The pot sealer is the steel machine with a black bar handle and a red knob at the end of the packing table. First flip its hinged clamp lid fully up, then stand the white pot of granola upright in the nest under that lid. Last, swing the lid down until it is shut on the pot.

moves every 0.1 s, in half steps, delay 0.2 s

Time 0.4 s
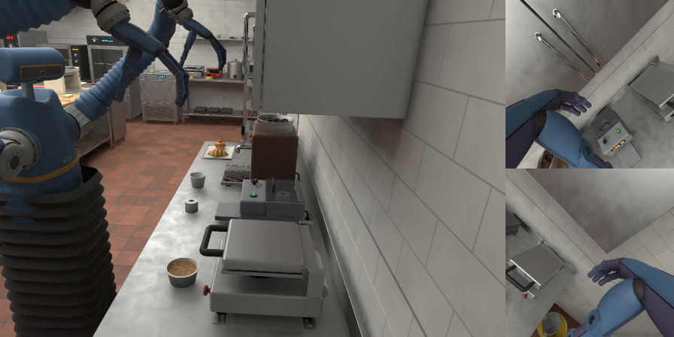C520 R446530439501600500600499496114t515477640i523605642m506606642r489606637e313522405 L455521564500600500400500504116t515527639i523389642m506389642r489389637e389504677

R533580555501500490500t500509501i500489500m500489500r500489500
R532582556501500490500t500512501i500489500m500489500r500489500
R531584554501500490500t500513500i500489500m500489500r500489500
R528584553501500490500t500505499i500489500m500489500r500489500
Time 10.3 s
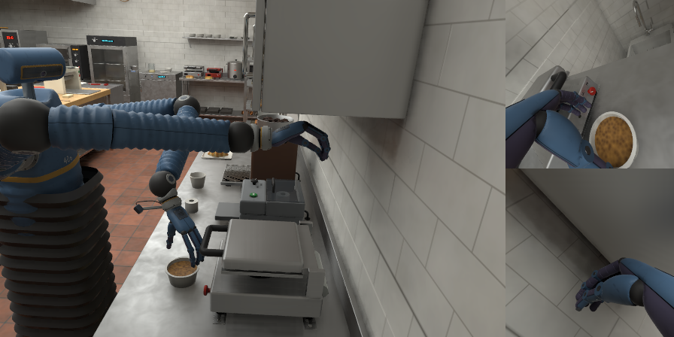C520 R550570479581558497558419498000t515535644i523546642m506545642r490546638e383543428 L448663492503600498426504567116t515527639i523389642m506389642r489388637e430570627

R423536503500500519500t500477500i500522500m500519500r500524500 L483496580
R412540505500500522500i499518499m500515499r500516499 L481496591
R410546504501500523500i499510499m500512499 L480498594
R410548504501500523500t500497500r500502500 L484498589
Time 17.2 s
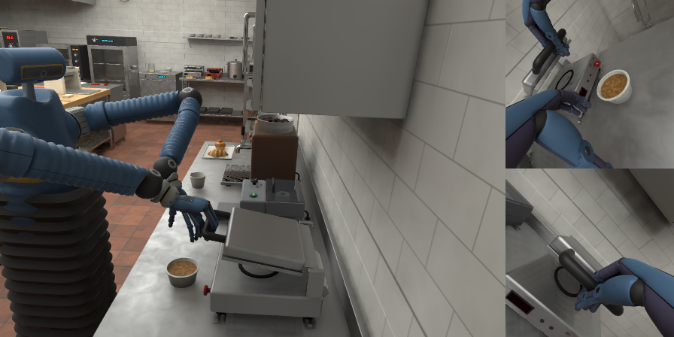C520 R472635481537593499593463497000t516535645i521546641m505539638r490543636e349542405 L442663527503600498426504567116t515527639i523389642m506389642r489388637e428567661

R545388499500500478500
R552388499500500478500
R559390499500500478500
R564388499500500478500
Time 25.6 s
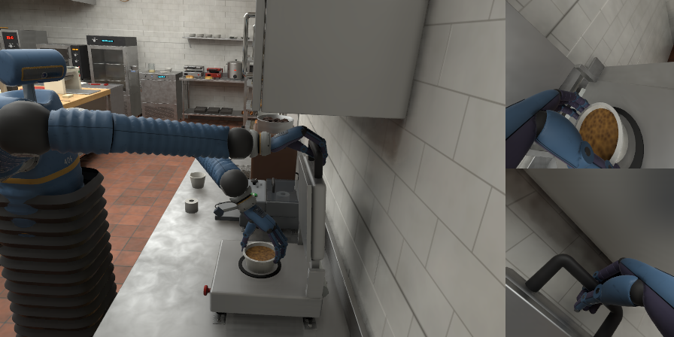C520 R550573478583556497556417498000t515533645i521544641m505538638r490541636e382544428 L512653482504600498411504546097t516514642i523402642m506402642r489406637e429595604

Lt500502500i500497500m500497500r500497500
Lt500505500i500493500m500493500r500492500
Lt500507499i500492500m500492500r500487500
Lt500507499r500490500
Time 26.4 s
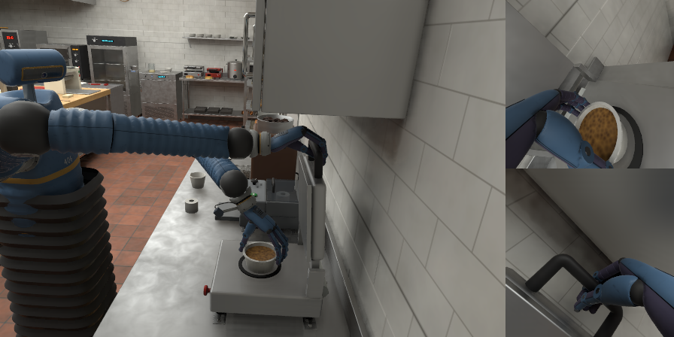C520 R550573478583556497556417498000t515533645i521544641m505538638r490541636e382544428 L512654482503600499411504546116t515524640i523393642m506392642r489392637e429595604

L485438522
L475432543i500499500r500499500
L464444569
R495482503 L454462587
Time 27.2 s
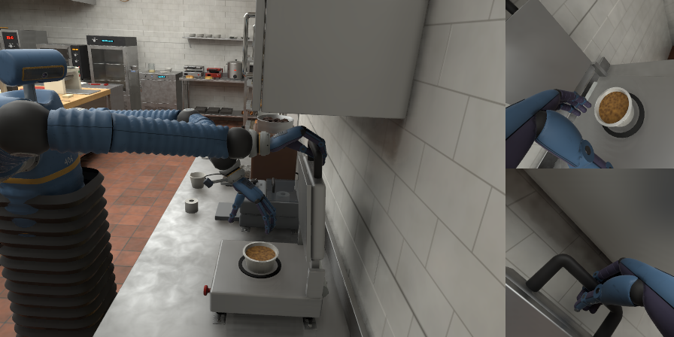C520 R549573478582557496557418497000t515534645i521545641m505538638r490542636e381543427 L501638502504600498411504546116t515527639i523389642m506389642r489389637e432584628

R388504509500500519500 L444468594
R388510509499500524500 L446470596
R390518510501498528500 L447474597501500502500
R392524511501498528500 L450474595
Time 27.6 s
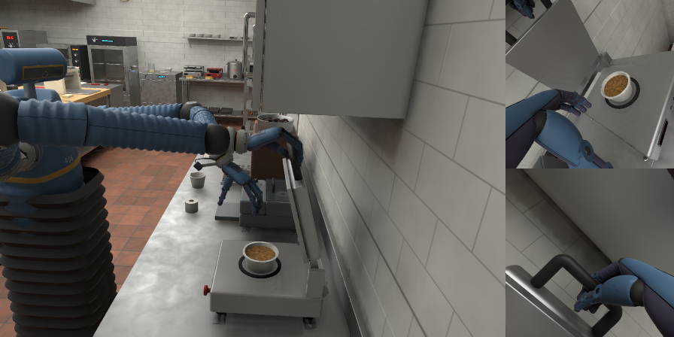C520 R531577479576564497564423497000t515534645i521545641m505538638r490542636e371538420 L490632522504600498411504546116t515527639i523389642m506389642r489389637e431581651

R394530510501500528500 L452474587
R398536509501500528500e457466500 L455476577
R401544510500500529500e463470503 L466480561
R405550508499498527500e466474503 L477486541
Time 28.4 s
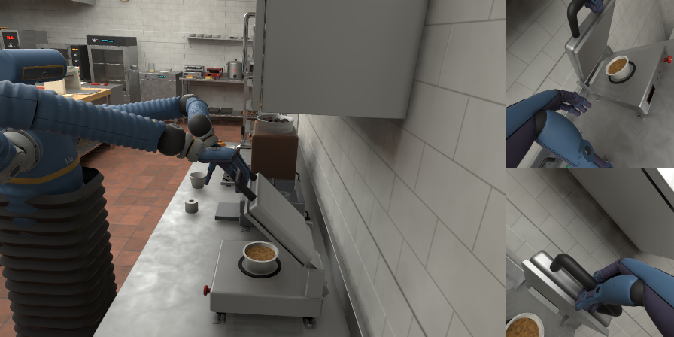C520 R491601480547588498588453496000t516536645i522547642m505539638r490543637e348524415 L477625547503600498411504546116t515527639i523389642m506389642r489389637e424577681

R432582509500498526500i499500500m500500499
R438590507499498527500t499498500i499500499m500501499r500501500
R446596505500500529500t499499500m500502500r500501500
R453596505501500528500t499497501i499501499m500503501r500503500
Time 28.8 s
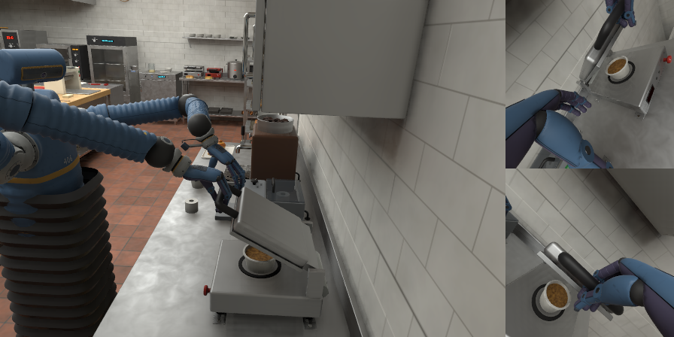C520 R477619481530596499595470497000t516534645i522550643m505539638r490545637e347522416 L476625547503600498411503546116t515527639i523389642m506389642r489389637e424577680

R464590504502500525500e542514513
R473582503500500522500t499499500i499500500r500501500e542534499
R482574502499500520500t499496500i499504500m500506501r500504500e543536500
R487568502499500517500t499490499i500510500m500515502r500510500e545526511
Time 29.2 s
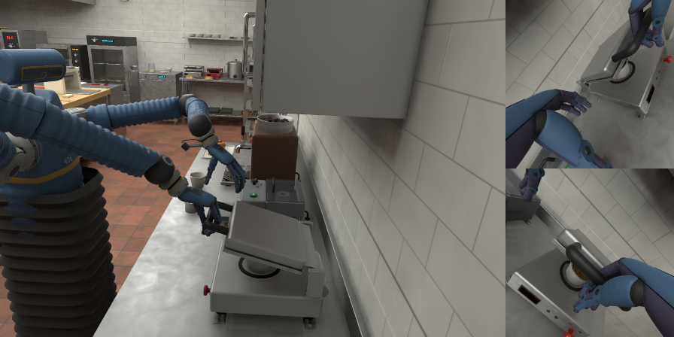C520 R470636482514599500599486496000t516531646i521552642m505542638r490548637e352523418 L476625547503600498411503546116t515527639i523389642m506389642r489389637e424577680

R492558503500500512500t499485499i501516500m500519503r500517500e542520513
R495552503500500507500t500487498i502516499m501516502r500514500
R497550502501500504500t500493499i502511499m501511501r500510500
R497550502t500498500i501501501
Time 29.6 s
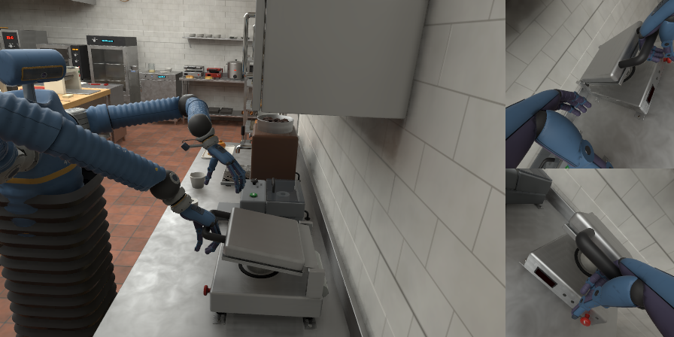C520 R467650482503600500600497496026t515520645i521564642m505558641r490561637e360528419 L477625547503600498411503546116t515527639i523389642m506389642r489389637e424577680

R498546501501500502500t500501500i501496501m500503501
R498540501t500501500 L498496501
R497534502
R494530502498500501500i500499500
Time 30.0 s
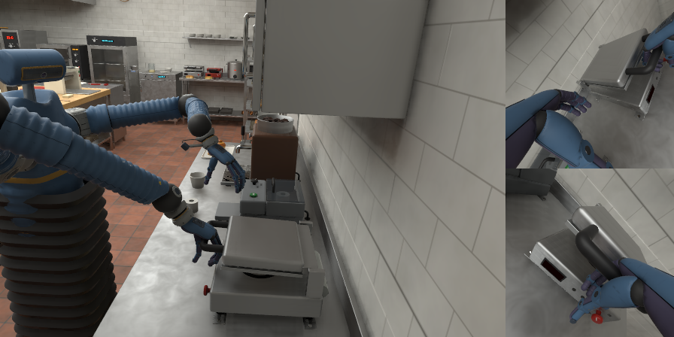C520 R467661482501600501600499496035t515517645i523568642m506566642r490567637e365535419 L476625547503600498411503546116t515527639i523389642m506389642r489389637e424577680

R492526503
hold
R493520500
Rm501504502
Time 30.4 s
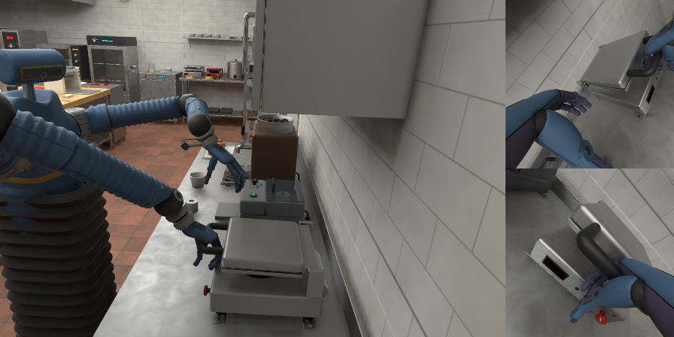C520 R468663482500600501600500496033t515517644i523566642m506563641r490567637e367537419 L476625547503600498411503546116t515527639i523389642m506389642r489389637e424577680

Rm501505502
Rm501506503
L501496502
Rm500507503 L501498502
Rm500508504
hold
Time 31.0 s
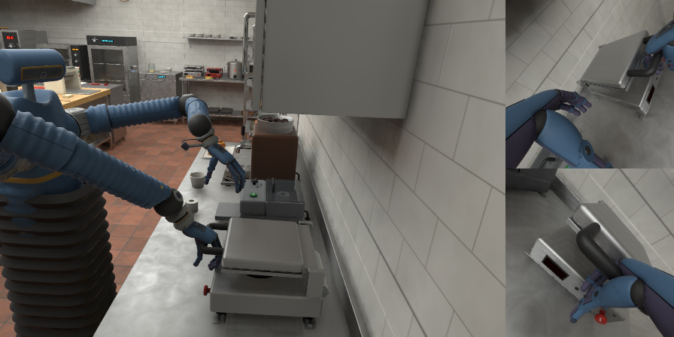C520 R468663482501600500600499496033t515517644i523566642m506563641r490567637e367537419 L477625547503600498411503546116t515527639i523389642m506389642r489389637e424577680

Rm500509504
L499496503
R491508501500500500500t500498499i500502500m500512504r500501500
R492490503499500498500m500513504
R494468502498500494500t500498500m500513504
R494442502500500488500t500497500m500511503
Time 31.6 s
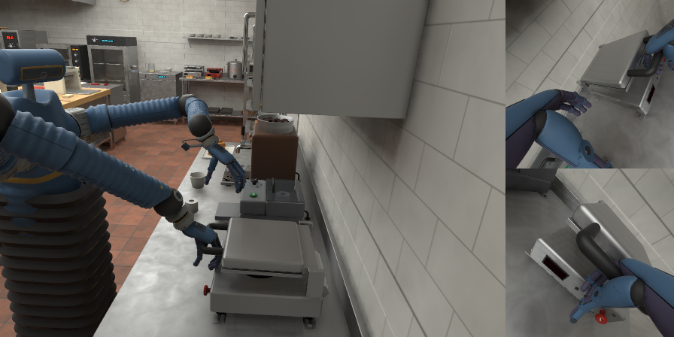C520 R468663482500600501600500496034t515516644i523566642m506564641r490567637e367537419 L477626547503600498411503546116t515527639i523389642m506389642r489389637e424578680

R498422501500500488500
R501418504499498491500t500499500m500505500
R502422503498498494500m500502499
R504424502499500496500t500501500m500500498e476462511
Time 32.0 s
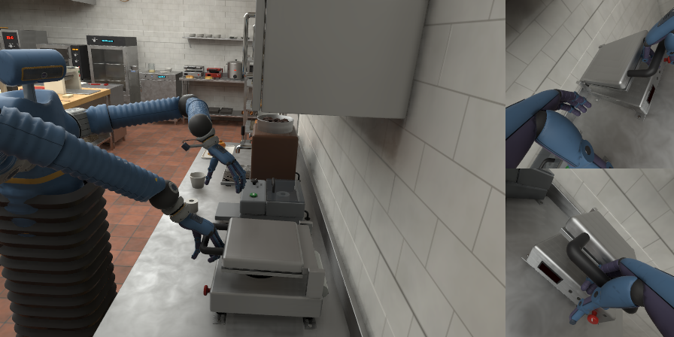C520 R467654481505600500600495496042t515514644i523568642m506574645r490568637e361534416 L477625547503600499411503546116t515527639i523389642m506389642r489389637e424577680

R501424502499500496500t500496500i500504500m500499498r500505500e476462511
R499424503499500496500t500493499i500508500m500501498r500508500e477464513
R497420502t500489499i500511500m500504499r500511500
R497418502t500489498i500511500m500508499r500511500
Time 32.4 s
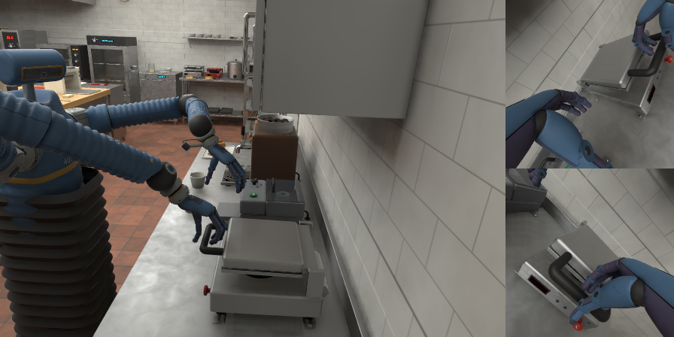C520 R468639482509600500600491496043t515514644i523569642m506575643r490569637e354526417 L477626548503600498411503546116t515527639i523389642m506389642r489389637e424577680

R497426502t500488498i500511500m500510500r500511500e478478507
R498444504t500489498i500511500m500511500r500511500e487506487
R498466501t500488499i500511500m500511500r500511500e495520482
R500484500t500489501i500511500m500511500r500511500e503514491
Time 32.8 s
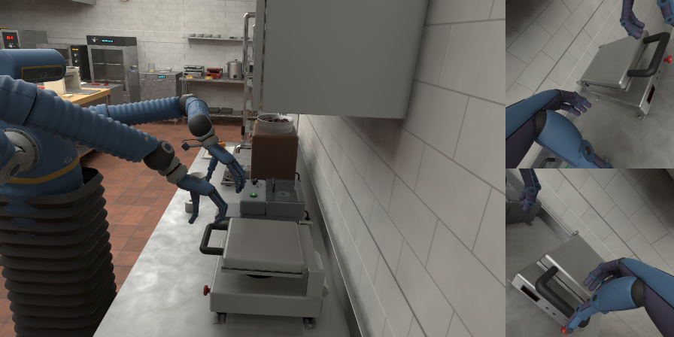C520 R468623482510599500599490496066t515502643i523582642m506583642r490583637e347519419 L477625547503600498411503546116t515527639i523389642m506389642r489389637e424577680

Rt500489500i500511500m500511500r500511500
Rt500487498i500511500m500511500r500511500
Rt500488497i500511500m500511500r500511500
Rt500489497i500510500m500511500r500511500
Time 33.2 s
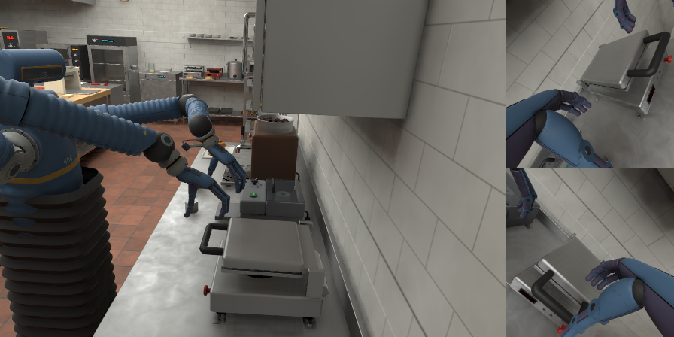C520 R468619481510599500599490496094t515488643i523597642m506597642r490597637e345521416 L477626547503600499411503546116t515527639i523389642m506389642r489389637e424577680

Ri500507500
hold
hold
hold
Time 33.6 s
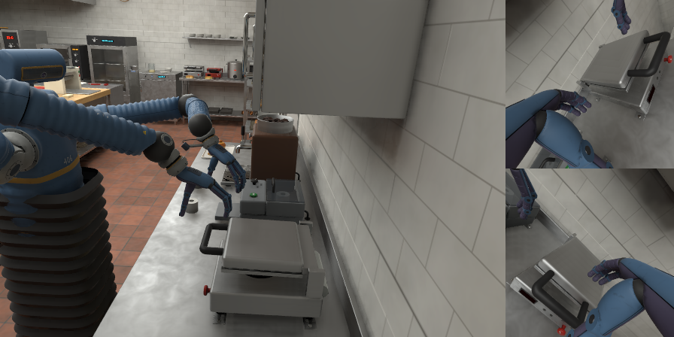C520 R468619482510599500599490496117t515475639i523610642m506610642r489611637e345521416 L477625547503600498411503546116t515527639i523389642m506389642r489389637e424577680

hold
hold
hold
hold
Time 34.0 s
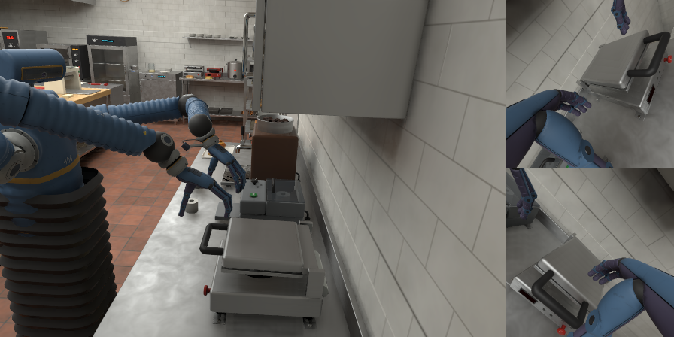C520 R468619482510599500599490496117t515474639i523611642m506611642r489611637e345521416 L477626547503600498411503546116t515527639i523389642m506389642r489389637e424577680

hold
hold
hold
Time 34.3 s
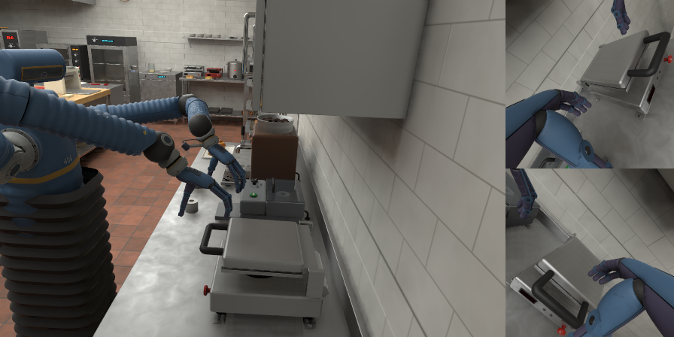C520 R468619482510599500599490496117t515474639i523611642m506611642r489611637e345521416 L477625547503600498411503546116t515527639i523389642m506389642r489389637e424577680

hold
hold
hold
hold
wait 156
done
